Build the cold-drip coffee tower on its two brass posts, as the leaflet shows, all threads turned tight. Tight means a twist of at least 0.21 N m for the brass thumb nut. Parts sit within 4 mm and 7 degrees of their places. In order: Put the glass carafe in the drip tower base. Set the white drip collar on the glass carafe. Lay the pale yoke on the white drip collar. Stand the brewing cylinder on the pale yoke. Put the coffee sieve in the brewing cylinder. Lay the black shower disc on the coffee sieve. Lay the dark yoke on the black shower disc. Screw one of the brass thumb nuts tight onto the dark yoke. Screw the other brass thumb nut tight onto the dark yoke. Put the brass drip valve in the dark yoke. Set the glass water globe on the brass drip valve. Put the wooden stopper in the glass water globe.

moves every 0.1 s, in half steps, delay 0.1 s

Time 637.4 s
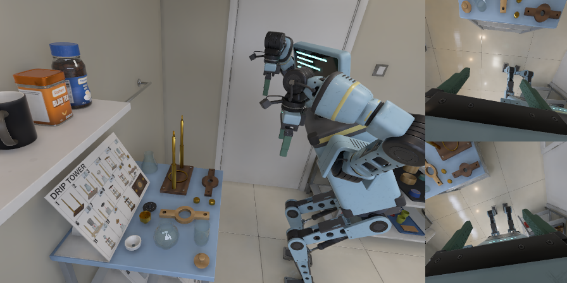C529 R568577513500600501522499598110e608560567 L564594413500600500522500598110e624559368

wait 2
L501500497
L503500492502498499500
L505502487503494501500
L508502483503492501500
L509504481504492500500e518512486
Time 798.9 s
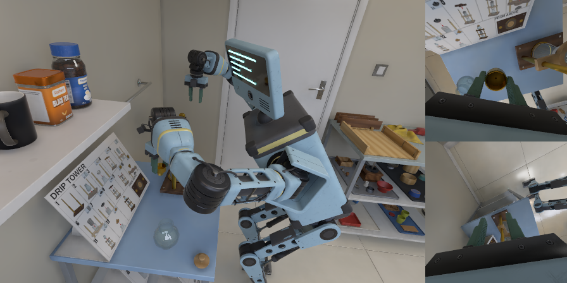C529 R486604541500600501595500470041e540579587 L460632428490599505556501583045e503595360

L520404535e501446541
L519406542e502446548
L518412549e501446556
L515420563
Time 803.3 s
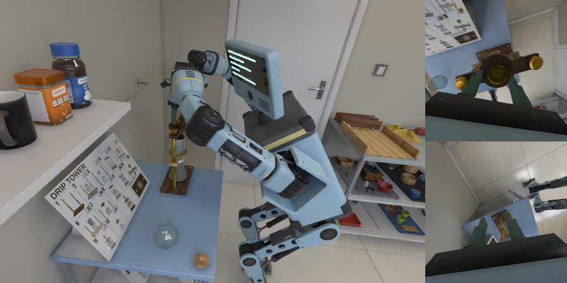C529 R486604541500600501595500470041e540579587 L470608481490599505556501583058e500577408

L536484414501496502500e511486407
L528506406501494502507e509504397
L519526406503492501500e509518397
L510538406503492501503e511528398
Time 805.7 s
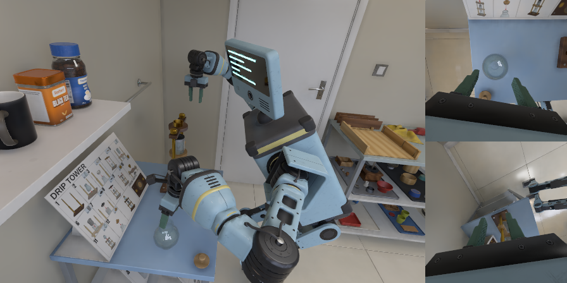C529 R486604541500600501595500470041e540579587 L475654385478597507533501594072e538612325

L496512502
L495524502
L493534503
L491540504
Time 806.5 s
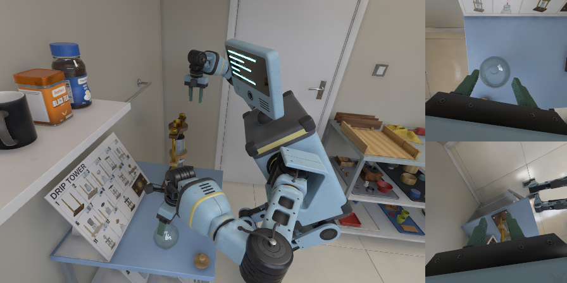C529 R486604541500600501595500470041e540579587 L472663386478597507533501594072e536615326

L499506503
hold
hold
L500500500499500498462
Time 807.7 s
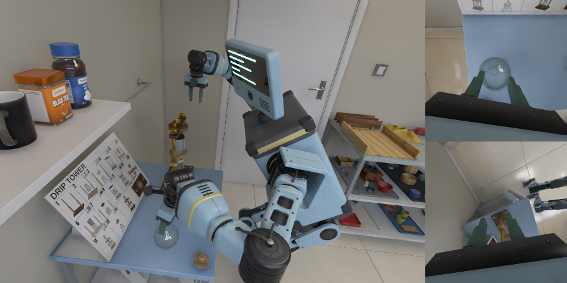C529 R486604541500600501595500470041e540579587 L472666386479598506533501594050e536615326

L506450517e489480505
L509428535e478474514
L515418553e468466521
L517414562e458460530
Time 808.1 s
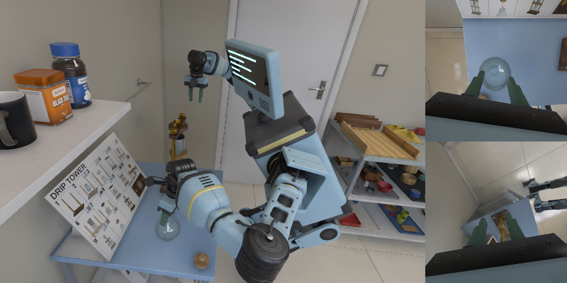C529 R486604541500600501595500470041e540579587 L473656390479598506533501594050e533612328

L519414566e456456535
L519416566
L519418568
L519420568
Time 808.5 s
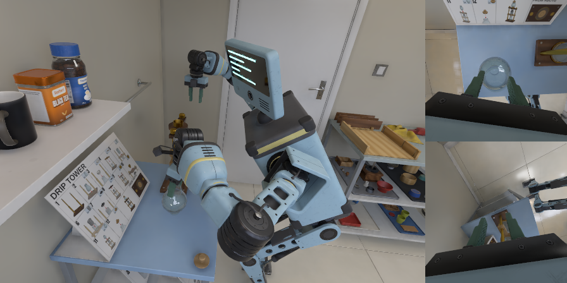C529 R486604541500600501595500470041e540579587 L476640403479598506533501594050e524602335

L519420568
L520420570e470440555
L518420571e473436562
L515420572e476440568
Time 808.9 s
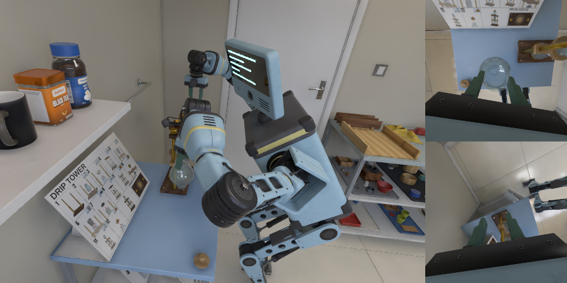C529 R486604541500600501595500470041e540579587 L481619420479598506533501594050e515590347

L511420574e480440573
L509422575
L506422576
L500424579501500502500
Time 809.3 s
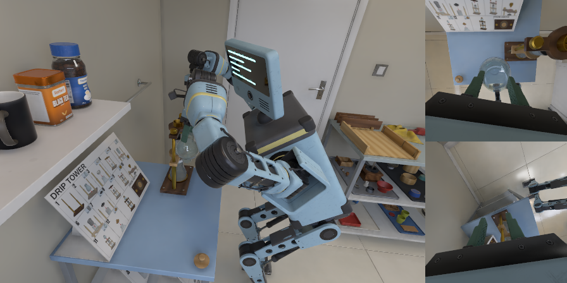C529 R486604541500600501595500470041e540579587 L484603435479598506533501595050e511577363

L494428579
L488430582
L481436585
L472446589e511464609
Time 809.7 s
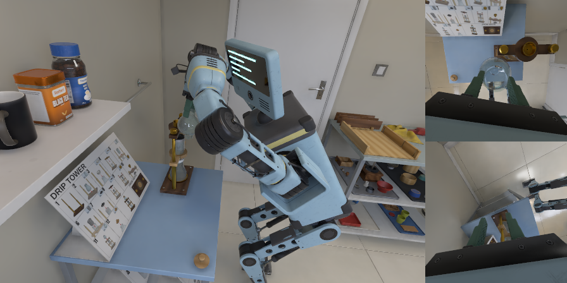C529 R486604541500600501595500470041e540579587 L483587452479597506532501595050e509567384

L465458593
L454482588
L449508578
L456526553
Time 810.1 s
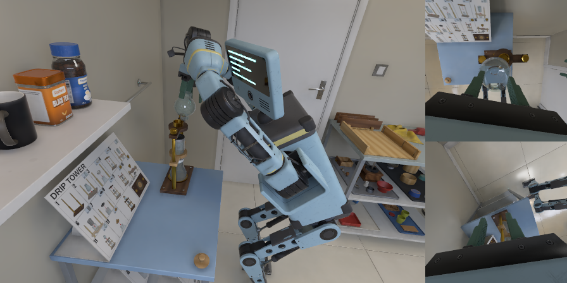C529 R486604541500600501595500470041e540579587 L476576474478597506532501595050e511562409

L471530528
L487520510
L496506502
hold
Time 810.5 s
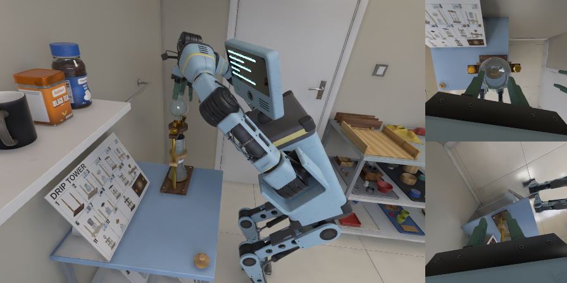C529 R486604541500600501595500470041e540579587 L469581482478597506532501595050e510565418

hold
L500500500
L500504500
L503508501
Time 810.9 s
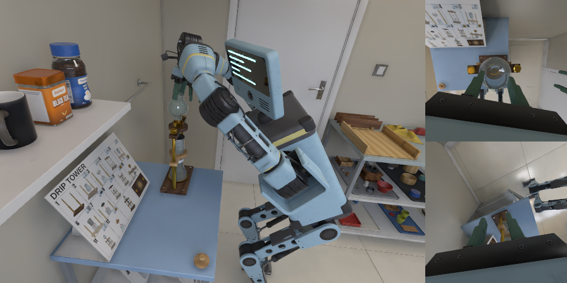C529 R486604541500600501595500470041e540579587 L469582482478597506532501595050e510565417

L503508501
L500508500
L500508500
L500510500
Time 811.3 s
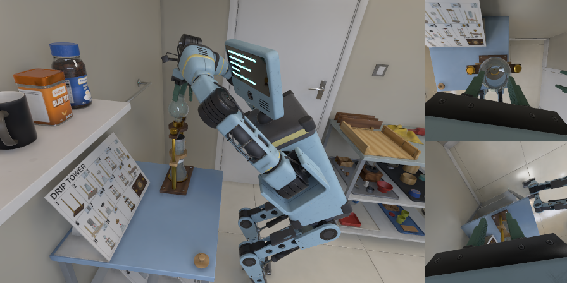C529 R486604541500600501595500470041e540579587 L469584482478597506532501595050e509566416

L500508500
L500508500
L502508499
L500508500
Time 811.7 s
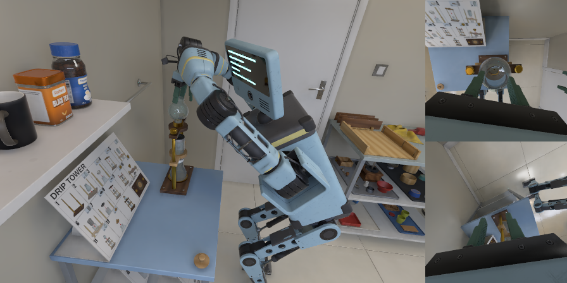C529 R486604541500600501595500470041e540579587 L469586482478597506532501595050e508567415

L500508500
L500508500
hold
hold
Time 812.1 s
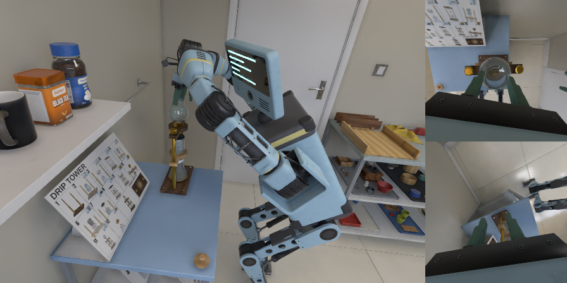C529 R486604541500600501595500470041e540579587 L469588482478597506532501595050e507568414

L500500500500500500513
hold
hold
hold
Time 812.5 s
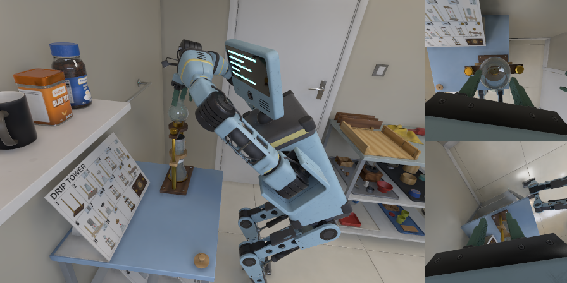C529 R486604541500600501595500470041e540579587 L469588482478597507532501595062e507568414

L502498499
L508480494e513484499
L517462488
L537460470
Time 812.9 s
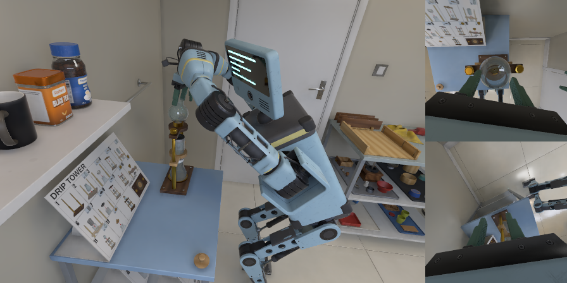C529 R486604541500600501595500470041e540579587 L470586482478597507532501595063e508567414

L552472450500500500494
L557496431
L555522418499500498491e497504396
L545544414499506498500e494518393
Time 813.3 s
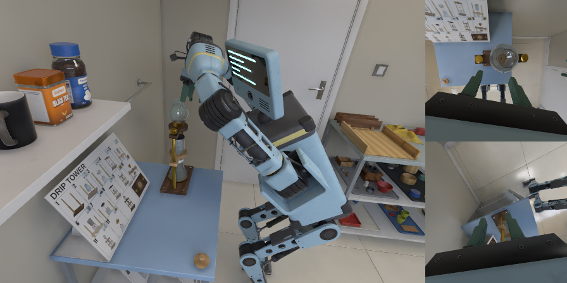C529 R486604541500600501595500470041e540579587 L480581472477597507532501595057e510563402

L534558415499510498496e494532393
L524564417499516498500e494542399
L520568417499520498500e498550402
L518570418499520498500e503556404
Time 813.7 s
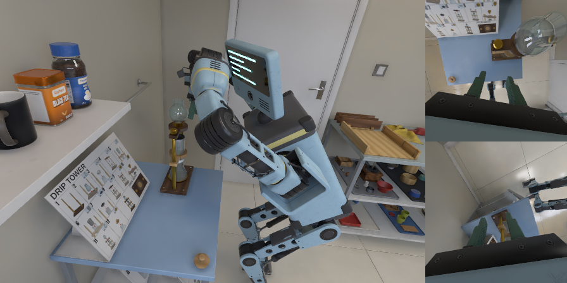C529 R486604541500600501595500470041e540579587 L488592453478597508540501592044e509569378

L517570420499520498500e511558407
L515568421499522498500e519560410
L514568419499522498500e525564414
L513568417499522498500e537562416
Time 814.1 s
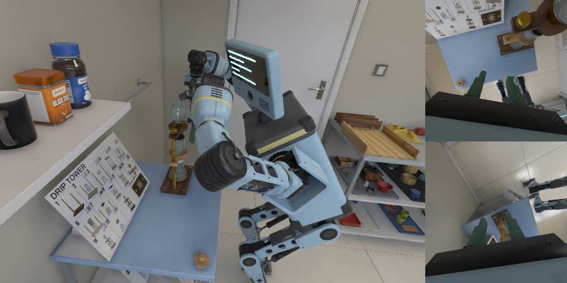C529 R486604541500600501595500470041e540579587 L492608435480597512554501584044e511582357

L513568417500520500500
L513568417500520500500
L513566417499522498500
L513564417499522498500
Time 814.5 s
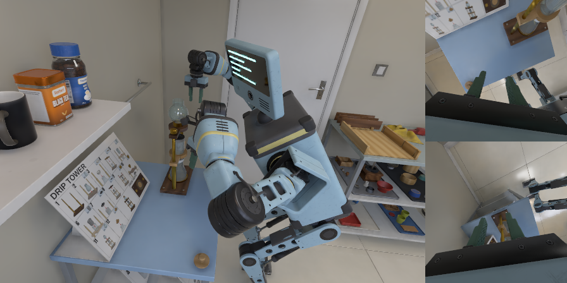C529 R486604541500600501595500470041e540579587 L495623417483597515567501574044e522597339

L513564417500520500500
L513564417498520501500
L513564417498522501500
L514568419500522500500
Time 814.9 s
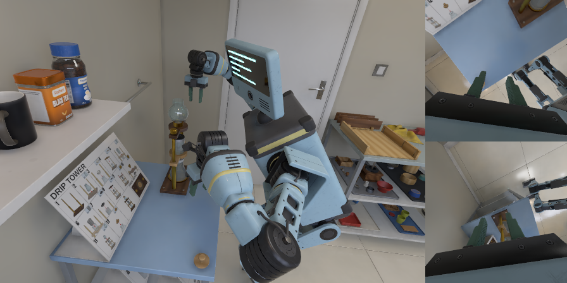C529 R486604541500600501595500470041e540579587 L498638398486597517578500562044e540610325

L515570421500520500500
L517572425500518500500
L517576431498516501500
L518582442498512501500e572514494
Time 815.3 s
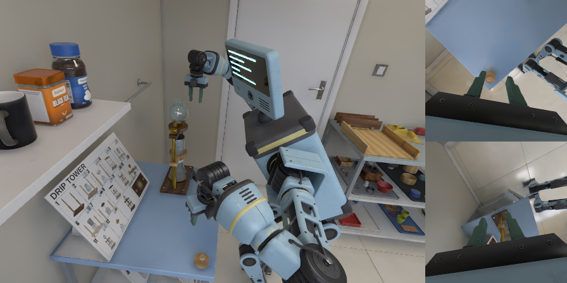C529 R486604541500600501595500470041e540579587 L501651383489597520586500550044e563617318

L516582453500506500500e556516497
L513566470500502500500e538508501
L509548485
L504528494
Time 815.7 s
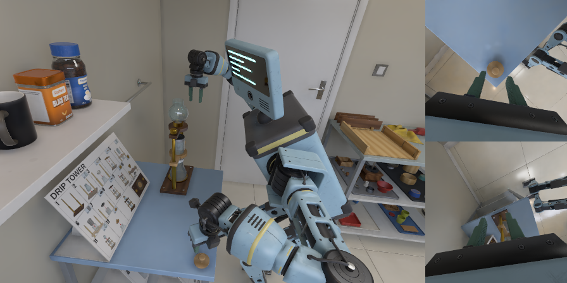C529 R486604541500600501595500470041e540579587 L505671370490597520590500544044e575619318

hold
hold
hold
hold
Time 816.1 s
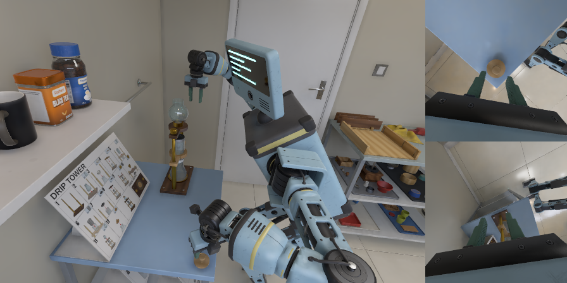C529 R486604541500600501595500470041e540579587 L506674369491598520590500544044e577619318

L499510503
L497522508
L496534511
L495538509500502500500
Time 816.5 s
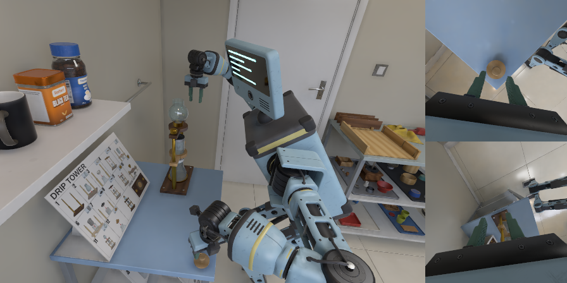C529 R486604541500600501595500470041e540579587 L505677370491598520590500544044e576619318

L496536506
L496530506
L498520505
L499512503
